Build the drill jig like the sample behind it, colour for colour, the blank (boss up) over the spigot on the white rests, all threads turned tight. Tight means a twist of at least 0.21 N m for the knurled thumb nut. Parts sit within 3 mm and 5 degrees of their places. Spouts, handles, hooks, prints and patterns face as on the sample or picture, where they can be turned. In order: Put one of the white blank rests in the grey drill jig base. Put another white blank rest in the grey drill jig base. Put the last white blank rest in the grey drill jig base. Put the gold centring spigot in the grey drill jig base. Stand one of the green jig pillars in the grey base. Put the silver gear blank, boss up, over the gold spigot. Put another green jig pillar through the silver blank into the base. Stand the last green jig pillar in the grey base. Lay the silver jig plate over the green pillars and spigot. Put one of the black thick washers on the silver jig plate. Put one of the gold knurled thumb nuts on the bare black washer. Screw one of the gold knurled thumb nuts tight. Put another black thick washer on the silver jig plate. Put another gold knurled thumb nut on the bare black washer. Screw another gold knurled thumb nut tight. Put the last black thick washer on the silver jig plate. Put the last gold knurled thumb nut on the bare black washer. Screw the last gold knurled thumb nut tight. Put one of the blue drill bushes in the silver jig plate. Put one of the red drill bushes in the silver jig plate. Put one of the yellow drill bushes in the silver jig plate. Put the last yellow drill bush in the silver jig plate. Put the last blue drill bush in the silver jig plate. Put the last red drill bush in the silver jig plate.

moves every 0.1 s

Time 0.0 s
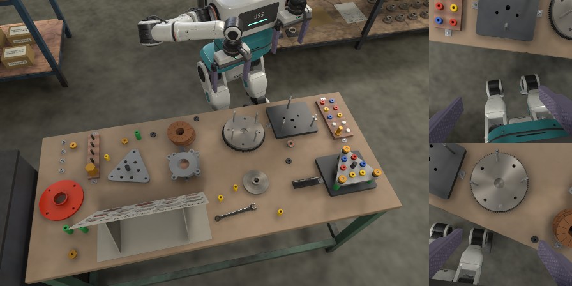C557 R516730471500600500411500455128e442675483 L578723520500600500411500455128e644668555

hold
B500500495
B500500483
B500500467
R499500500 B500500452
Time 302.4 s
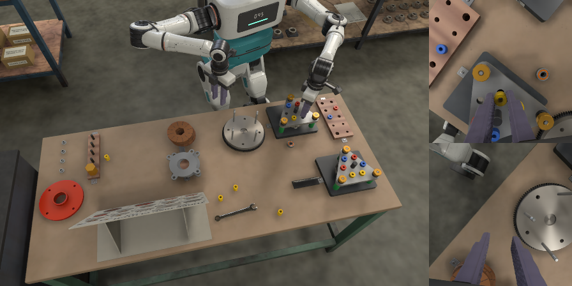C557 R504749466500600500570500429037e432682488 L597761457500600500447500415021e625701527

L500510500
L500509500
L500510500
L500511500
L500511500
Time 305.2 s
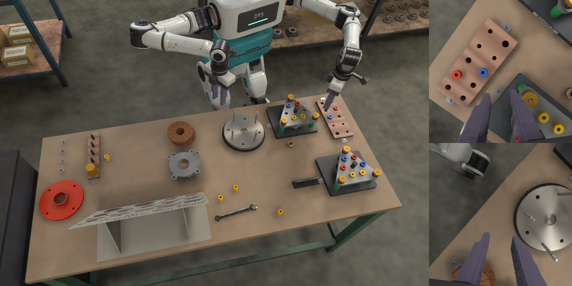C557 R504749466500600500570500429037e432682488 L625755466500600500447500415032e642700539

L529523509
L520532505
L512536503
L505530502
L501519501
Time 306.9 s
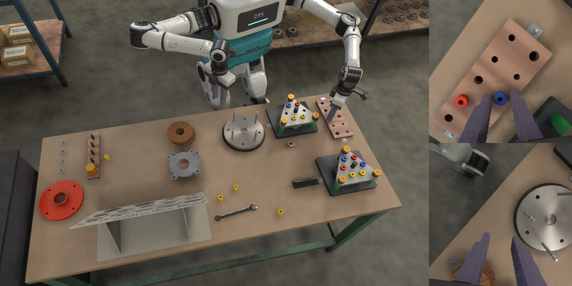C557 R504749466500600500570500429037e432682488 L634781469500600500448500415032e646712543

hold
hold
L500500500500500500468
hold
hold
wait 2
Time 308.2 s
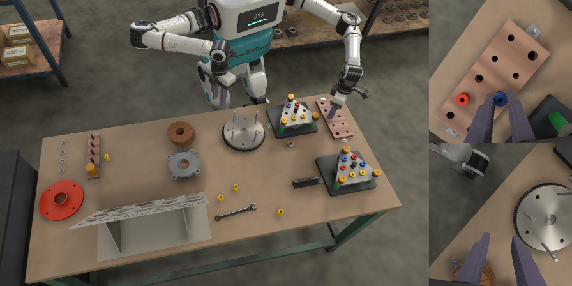C557 R504749466500600500570500429037e432682488 L634777469500600500447500415021e647711543

L499462500
L496455499500499500500
L491453499500498500500
L483459500500498500500
L475468500500498500500
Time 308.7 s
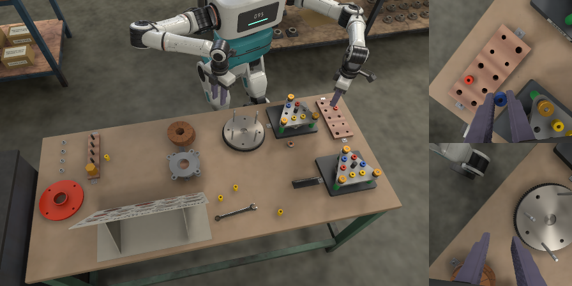C557 R504749466500600500570500429037e432682488 L629754469500600500450500414021e645700542

L467481499500498500500
L459492498500498501500
L455499498501498501500
L455504498500498500500
L462511498500498500500
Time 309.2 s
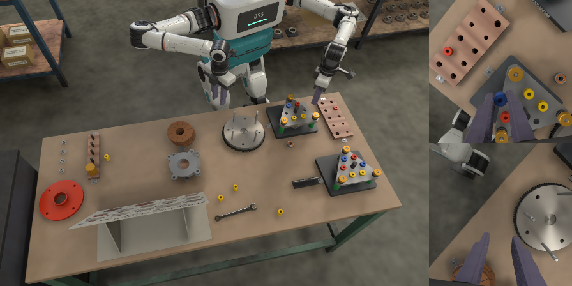C557 R504749466500600500570500429037e432682488 L606752468501600500453500412021e638698536

L473517499
L485518499500499501500
L494516500
L499509500500499500500
hold
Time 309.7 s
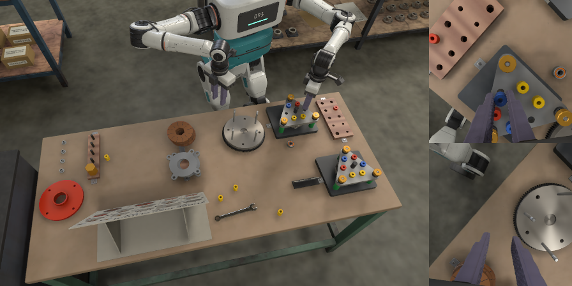C557 R504749466500600500570500429037e432682488 L600759467500600500455500411021e635702533

hold
hold
L500504500
L501509500
L501510500
L500509500
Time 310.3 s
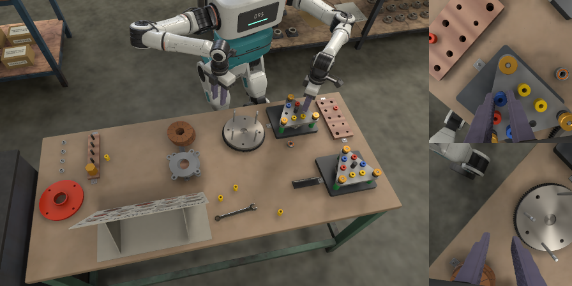C557 R504749466500600500570500429037e432682488 L601763467500600500455500411021e635703533

L500509500
L500510500
L500511500
L500511500
L500508500
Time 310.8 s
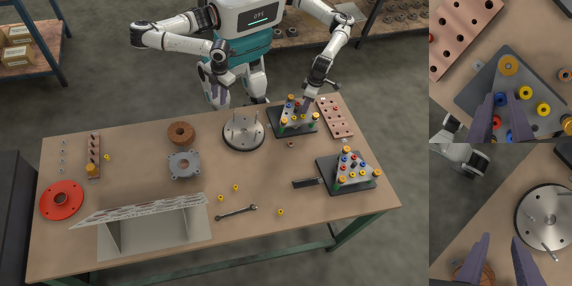C557 R504749466500600500570500429037e432682488 L601766467500600500455500411021e636705533

hold
hold
L500504500
L500501500500500500510
L500500500500500500508
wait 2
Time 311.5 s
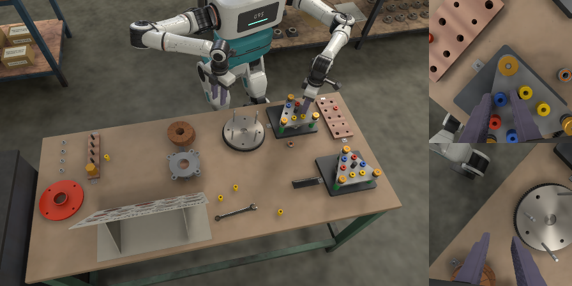C557 R504749466500600500570500429037e432682488 L601766467500600500455500411031e636705534

L500499500
L500492500
L501484501
L504479502
L511477503500500500503
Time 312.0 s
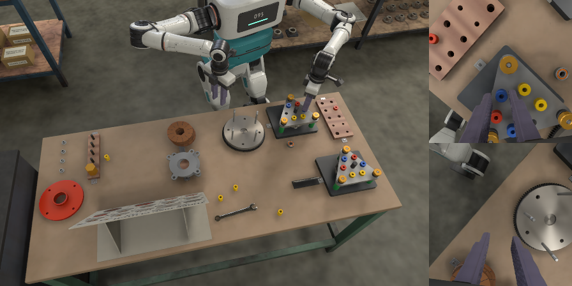C557 R504749466500600500570500429037e432682488 L601760468500600500455500411029e636702534

L525482508
L538489513
L546496516
L549499517
L550501517
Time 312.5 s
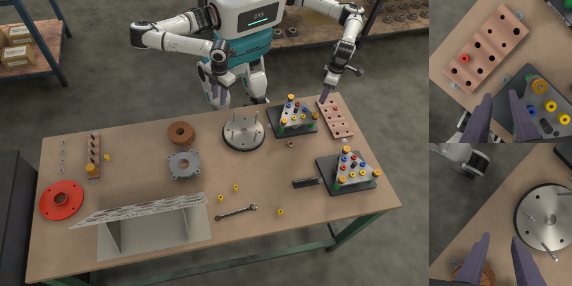C557 R504749466500600500570500429037e432682488 L621755475500600500455500411029e647700544

L549502516
L542510514
L534519512
L524531508
L515538505
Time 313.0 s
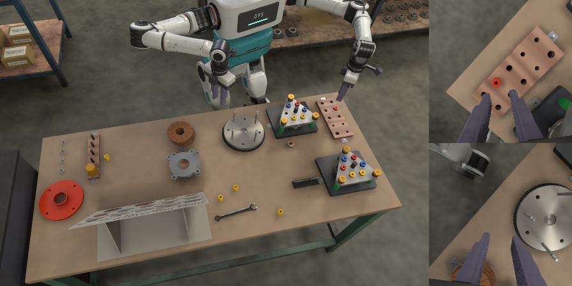C557 R504749466500600500570500429037e432682488 L642763482500600500455500411032e656705555

L507533503
L502522501
L500510500
hold
hold
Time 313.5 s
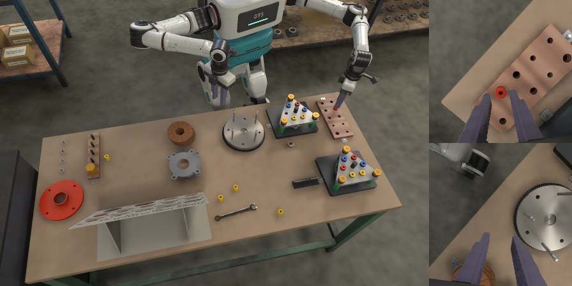C557 R504749466500600500570500429037e432682488 L644773483500600500455500411032e657709557

L500505499
L500511499
L499515500
L500516500
L500514500
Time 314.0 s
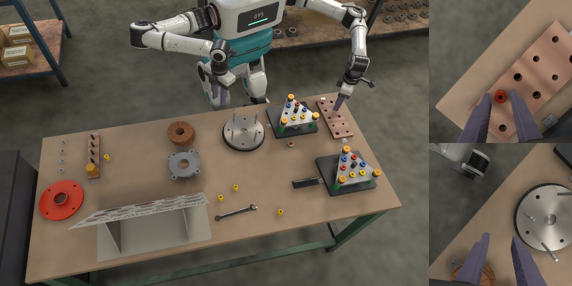C557 R504749466500600500570500429037e432682488 L644780483500600500455500411032e657712557

L500511500
L500506500
hold
hold
L500500500500500500468
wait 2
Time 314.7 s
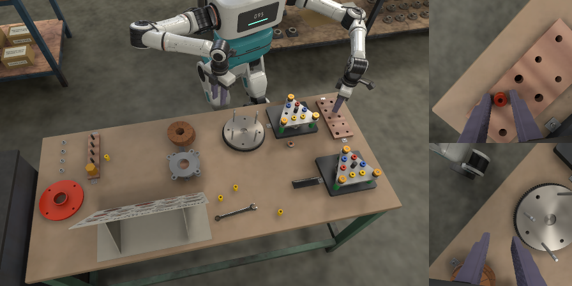C557 R504749466500600500570500429037e432682488 L644782483500600500455500411024e657713557

hold
hold
hold
L500492500
L499483500
L499469500e501483500
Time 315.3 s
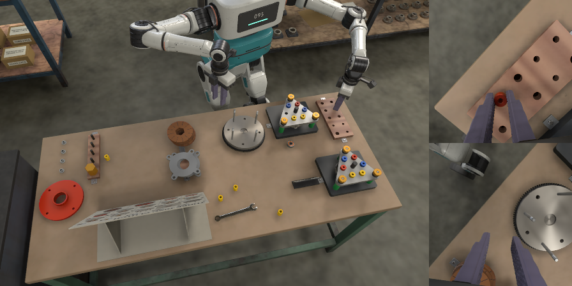C557 R504749466500600500570500429037e432682488 L644779483500600500455500411021e657712557

L499458499
L496451499
L492451498
L484456495
L476464493
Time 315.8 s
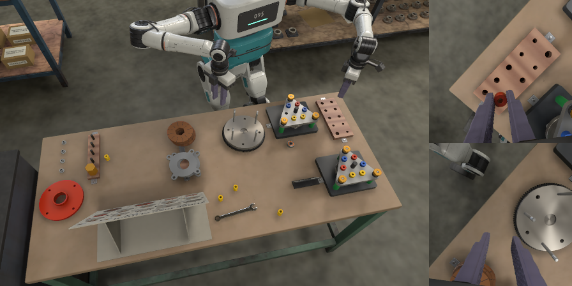C557 R504749466500600500570500429037e432682488 L640754482500600500455500411021e655700554

L468478490
L461490488
L455498487
L452499486
L451500486
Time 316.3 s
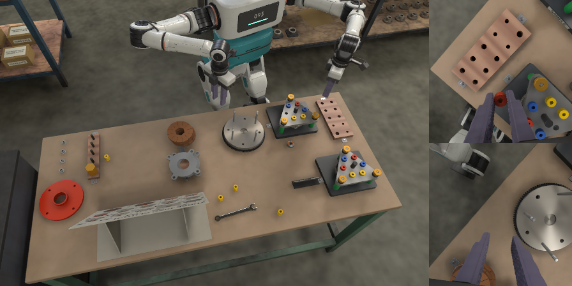C557 R504749466500600500570500429037e432682488 L618748475500600500455500411021e645697543

L450500485
L450500485
L451500486
L452503486
L455508487
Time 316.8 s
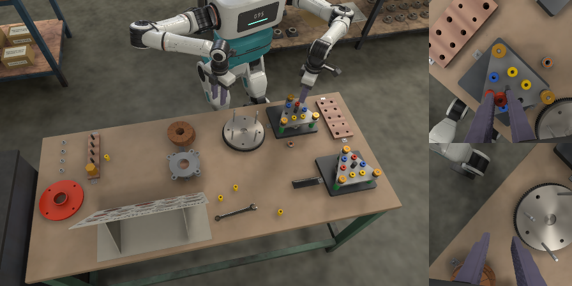C557 R504749466500600500570500429037e432682488 L591748467500600500455501411021e629696530

L465517490
L477524493
L489524496
L496519499
L499509500
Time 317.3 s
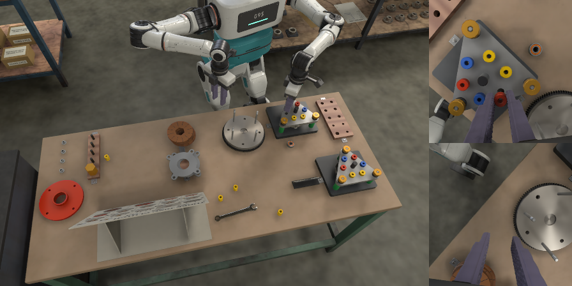C557 R504749466500600500570500429037e432682488 L580759463500600500455500411021e621701525

hold
hold
L500500500
L500501500
L500504499
L500508499
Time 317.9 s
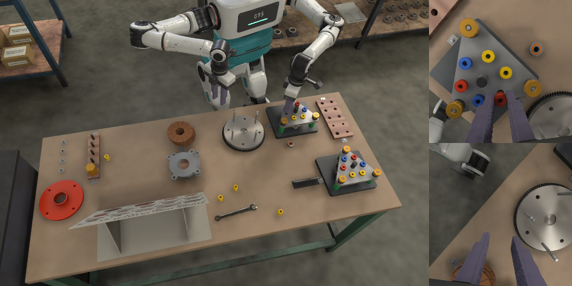C557 R504749466500600500570500429037e432682488 L580761463500600500455500411021e621701525

L500509500
L500509500
L501510500
L501511500
L500511500
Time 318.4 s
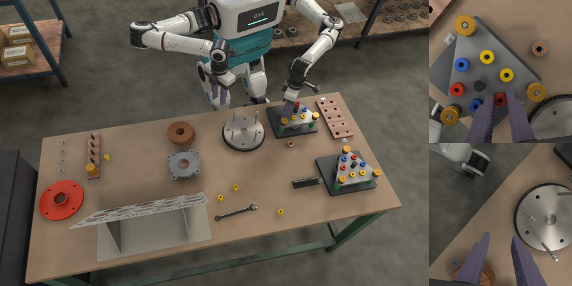C557 R504749466500600500570500429037e432682488 L580766463500600500455500411021e622704525

L500510500
L500508500
hold
hold
L500504500
L500501500500500500510
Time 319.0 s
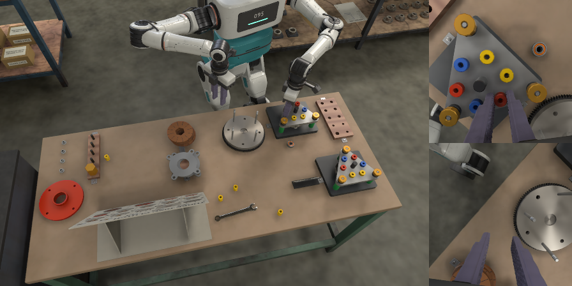C557 R504749466500600500570500429037e432682488 L580766463500600500455500411021e622704525

L500500500500500500508
hold
hold
hold
hold
L500499500
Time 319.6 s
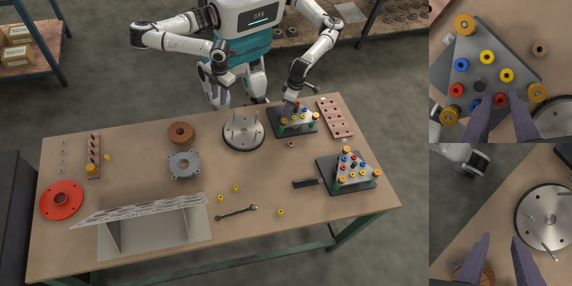C557 R504749466500600500570500429037e432682488 L580766463500600500455500411029e622704525

L500493500
L500485500
L500474500
L500467500
L502469503
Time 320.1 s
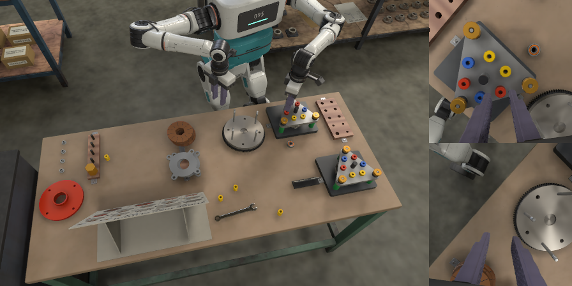C557 R504749466500600500570500429037e432682488 L580754463500600499455500411029e621699525

L506475508500500500540
L515483518501500500540
L523490527501500500540
L529495534500500501540
L531499537500500501540
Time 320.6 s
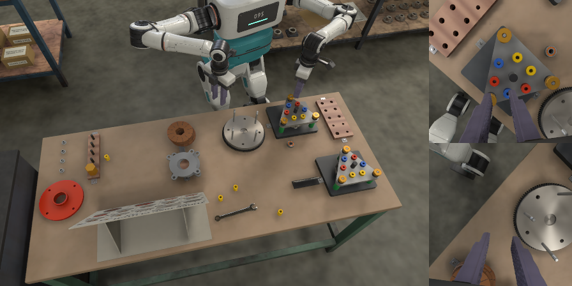C557 R504749466500600500570500429037e432682488 L591747477500600499455499411029e634696533

L531500538501500500540e538495532
L530500537501500500540e534490534
L529500536501500500522e530495533
L526501533
L520501524
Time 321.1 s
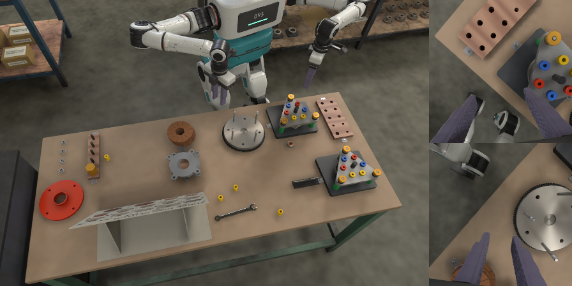C557 R504749466500600500570500429037e432682488 L606747496500600499455499411080e652694552

L512501515
L505500507
hold
hold
hold
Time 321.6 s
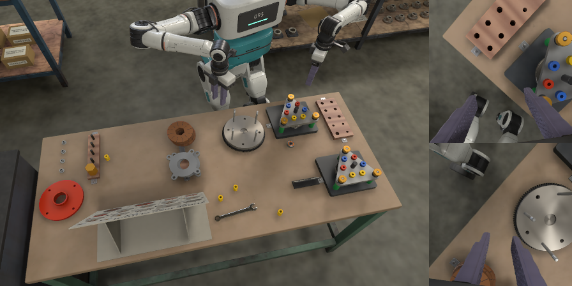C557 R504749466500600500570500429037e432682488 L608747498500600500455500411080e655695555

hold
hold
hold
hold
hold
